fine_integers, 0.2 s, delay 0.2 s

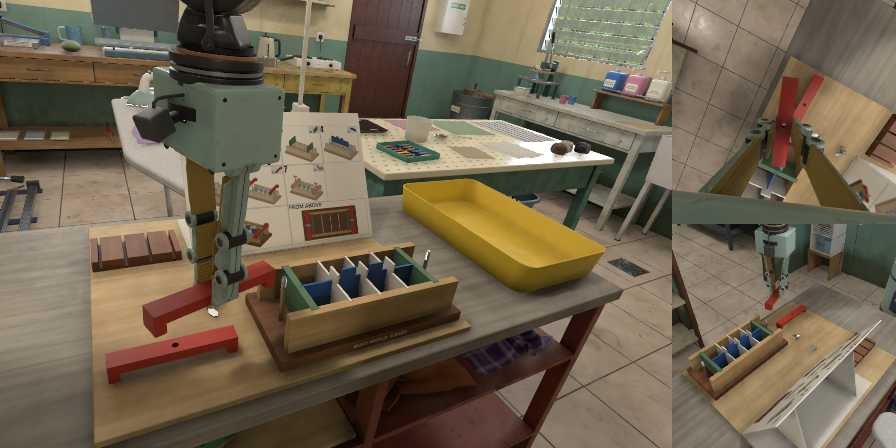R 665 -350 173, -1 -1 -100, -33 94 -1, 27. Camera 562 -785 484, 46 77 -45, 88 -46 13
66468,-34978,17334,5265,-30872,111,2712

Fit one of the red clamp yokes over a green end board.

70959,-33072,17848,14700,-27747,100,1862
